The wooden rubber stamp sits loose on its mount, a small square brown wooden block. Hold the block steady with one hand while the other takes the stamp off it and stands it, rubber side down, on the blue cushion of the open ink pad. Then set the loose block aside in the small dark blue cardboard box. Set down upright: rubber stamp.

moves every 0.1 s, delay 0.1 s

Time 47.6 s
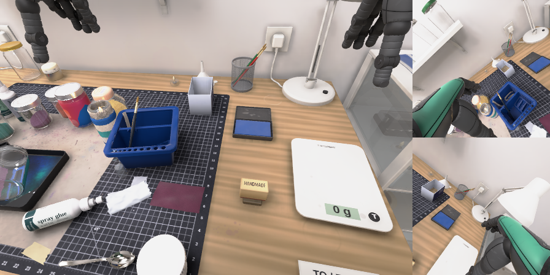C544 R555533319500600501520500598096t515488623i521606624m504606625r487607622l472604602e612520247 L448525331500600499480499402096t515512623i521394624m504394625r487393622l472396602e383524269

hold
Lm500502500
Li498500500m500519499r500511501l500502501
Li496500500m500544485r500542494l502524507
Li495500500m501556462r502564467l506554496
Lm502543456r503553448l507562468
Li498500500m502519467r502525453l504539454
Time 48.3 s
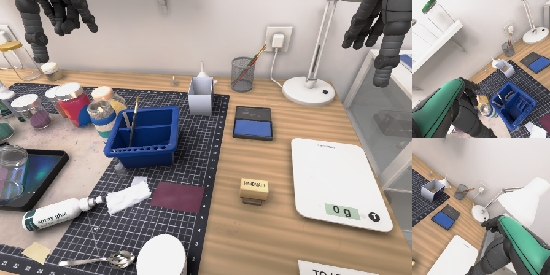C544 R555533319500600500520500598096t515488623i521606624m504606625r487607622l472604602e612520247 L448525331500600499480499402074t515512623i516395624m505452592r489456593l477448599e383524269

Lr501504475l502513464
Lm501501493
Lm500500496r500500497
Ll501500498
Ri501500500r500489501l500498501
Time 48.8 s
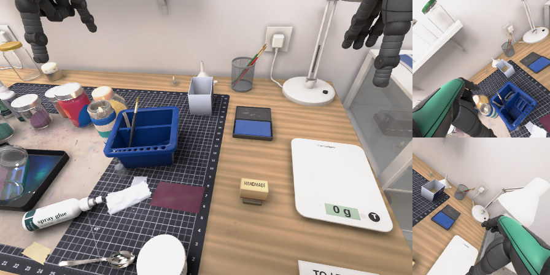C544 R555533319500600500520500598096t515488623i521606624m504606625r487607622l472604602e612520247 L448525331500600499480499402072t515512623i516395624m506456575r490460567l479461563e383524269

Ri502500500m501500500r500458494l502476507 Ll500500498
Rm502500500r502436467l506446496 Ll500500498
Rm502500500r503447447l507438468
Ri501500500r502475453l504461454
Rr501496475l501488464 Ll500500499
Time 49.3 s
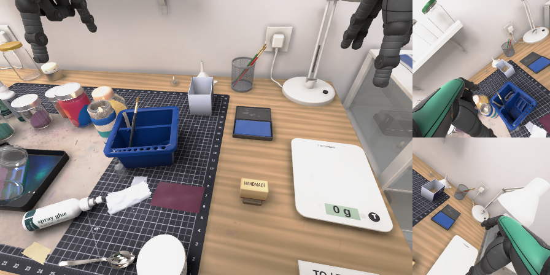C544 R555533319500600500520500598096t515488623i523606624m506606625r490539574l478538578e612520247 L448525331500600499480499402072t515512623i516395624m506456575r490460566l479461560e383524269

Rl501500483
Ri500498501r500501497l501500495
R498503498500500501500t500506501i500491501m500494500l501500496 L505504498500500498500t500494501i500505501
R494508496500500503500t500511501i500486501m500488500l500500498 L513510495499500496500t500489501i500511501
R491513493501500505500t500511501i500488500m500488500 L521517492499500494500t500488501i500512501
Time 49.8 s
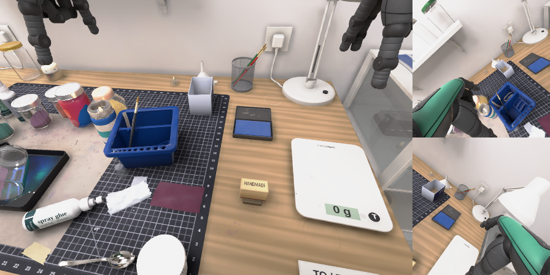C544 R554535319498600500520500598090t515493624i523596626m506601625r490541566l479539560e612521247 L451527330503600499480499402064t515507624i516400625m506456575r490460566l478461560e383525269

R488517491501500506500t500512500i500490499m500488500 L528523491499500492500t500487500i500513500
R486521490501500507500t500513500i500489500m500488500 L533527489498500490500t500487500i500513500
R484523490502500508500t500513500i500488500m500488500 L536529488498500489500t499491500i499506500
R483526489502500509500t500512500i500494500m500488500 L538531488498500488500t500486500i500513500m500500498r500499499l501500499
R484528489501500510500t500504500i500495500m500495500 L539532487498501488500t500497500i500503500m500500499r500499500l501500500
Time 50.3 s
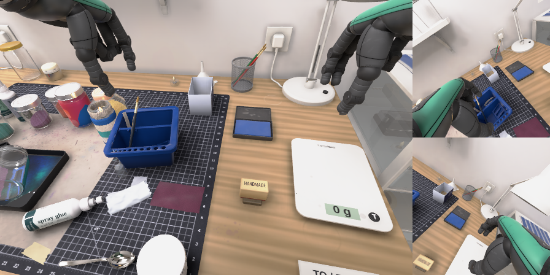C544 R547544315487599504520499598056t515510624i523581625m506584625r490541566l478539560e615525244 L466540324518598496481500402040t515491624i515415625m506456575r490460566l478461560e382528269

R484530490501500511500t500503500m500495500 L538532487498501488500t501492500i501509500r500500499
R485531491502500511500t500499500i500499500m500499500 L538532488498500488500t500502500i500498500m500500501r500500501e502508504
R486532492502500510500t500510499i500495500m500494499r500500498l500500499 L537533488498500488500e503507505
R487530493502500509500t500502500i500499500m500499500r500499500l501500500 L536535488498500488500e505511507
R490529495501500509500t500507499i500496499m500496499r500500499l501500499 L534537489498500488500
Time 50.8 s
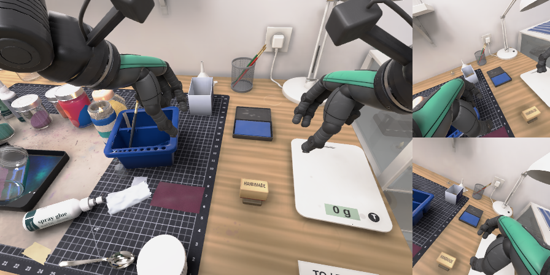C544 R536562313467594506518500598041t515519624i523575625m506575625r490540565l478539559e620535243 L488559318540591492483499401034t515487624i515420625m506456574r490460567l479461560e385533271

R491527496501500508500t500497500i500502500m500502500r500500501l500500501 L532537491498500488500
R493525496501500507500 L528537491498500489500
R494523495501500507500 L524535492499500490500
R496521494501500506500 L519532493499500491500
R497518492501500505500 L516529493499500492500
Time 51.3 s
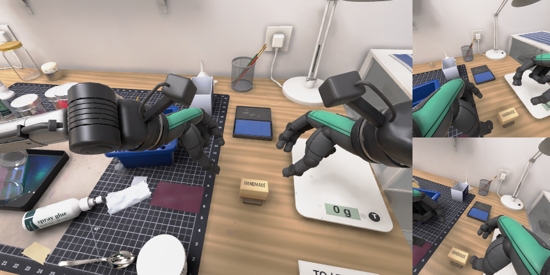C544 R533575307456589509520500598045t515516624i523577625m506577625r490540566l478539560e620541231 L504577311556582488479499402035t515487624i515419625m506456574r490460567l479461560e388543275

R498515492501500504500 L512525494500500493500
R498512491501500503500 L510521495500500495500
R499507494501500502500 L506513496499500497500
R499503497 L503506498
L500501500500499499500
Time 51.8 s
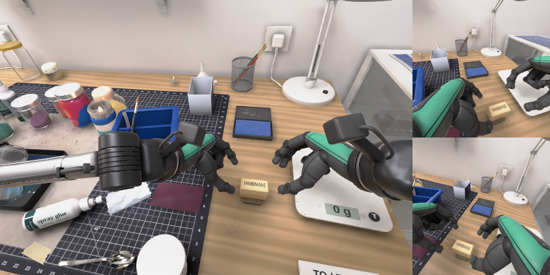C544 R532580304451587510520500598046t515516624i523577625m506577625r490540566l478539560e621543227 L508586309563577486479499402035t515487624i515419625m506456574r490460567l479461560e389549275

hold
hold
R499501500 L501501500
R493506502 L505508499
R487511503 L510515497e508508507
R485514503499500501500e493508516 L512519496e510510508
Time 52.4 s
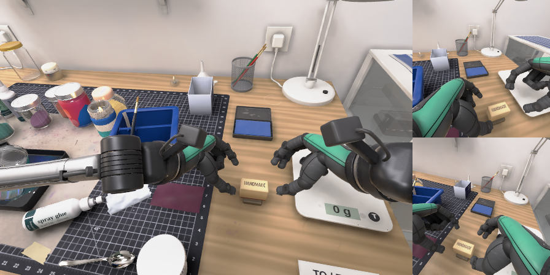C544 R530582305451587510520500598046t515516624i523577625m506577625r490540566l478539560e620545230 L510589309563577487480500402035t515487624i515419625m506456574r490460567l479461560e391551277

R486515503e493507514 L512518496
R489515503 L510517496
R492514502t500502500i500498500m500498500 L508515497
R495513501t500504500m500499500l501500499 L506513498
R497511500t501514498i500494499m500494499r500500498l501500498 L504512499
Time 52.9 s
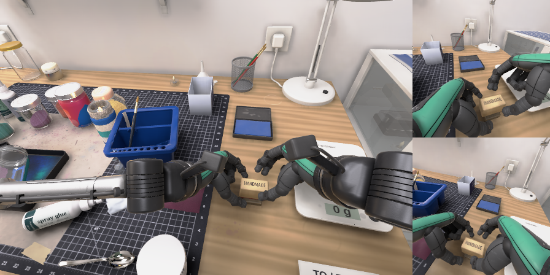C544 R524590306451586509520501598044t515517624i523576625m506576625r490540566l478539560e617549235 L515598307563576487480500402035t515487624i515419625m506456574r490460567l479461560e395557279

R498509500t500502500i500499500m500499500r500500499l501500500 L503510499
R498508500t501509499i500494499m500495499r500500498l500500499 L502507499
Rt499494501i500502500m500502501r500500501l500500501 L501504499
Ri500502500
L500502500
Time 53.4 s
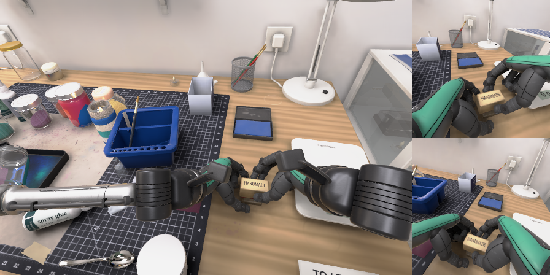C544 R523594307451586509520501598031t516525623i523571625m506572624r490540565l479539559e617551236 L516601307563576487480500402035t516487624i515419625m506456574r490460567l479461560e396559279

Lt498500500
Li499500500
Lt497500500
Lt498494500i499506500
Lt499488500i500511500
Li500512500
Lt499489500i500512500
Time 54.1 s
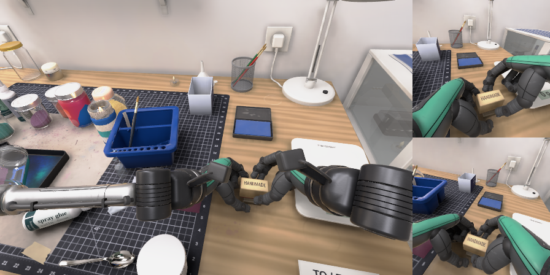C544 R523593309450586508517501599040t515519624i524575625m506575625r490540566l479539560e618550241 L516600309564576489483500402026t517481625i515425625m506456574r490460567l479461560e396558278

L500502500t498496500i500504500
L500502500500500501500t499497499i501505499m500500499r500500499l500500499
Lt499493498i501509498m500500497r500500497l500500498
Lt499490497i501512497l501500497
Lm500500497r500500497
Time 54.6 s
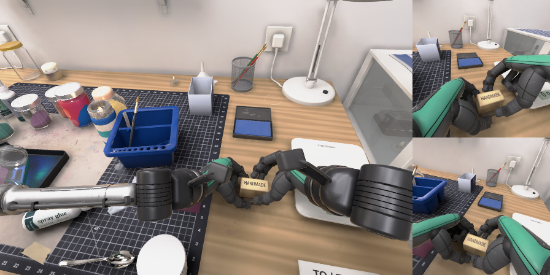C544 R523594307451586510520501598040t515519624i524575625m506575625r490540566l479539560e617551236 L517601307563577487480500402022t517479624i516428625m506456572r490460564l479461557e396559279

Rt500505500i500496500m500495500 Lt499488498i501512498m500500497r500500497l501499497
Li501512498m500500497r500500497
Rm500495500
Rt500504500i500496500m500495500 Lm500500497r500500497l500500498
Rm500495500
Rt500503500i500496500m500495500
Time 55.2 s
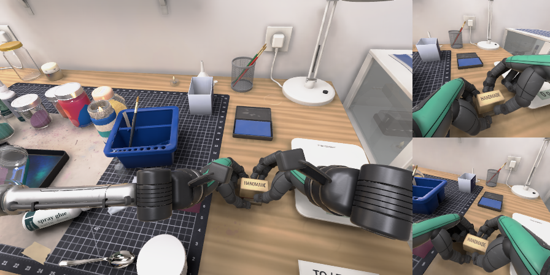C544 R523593309450586508517501599029t515525624i524570625m506568625r490540566l479539560e618550241 L516600309563577489483500402021t517479624i515429626m506456567r490460560l479460554e397558278

Rt500501500i500496500m500495500 Lm500500497r500499497l500499498
Rt500499500m500500499
Ri500496500m500501499
Rt500501500i500501500m500498499 Lm500499498r499499499l500499499
Rt501507499i500499500m500496500r500500499l500500499
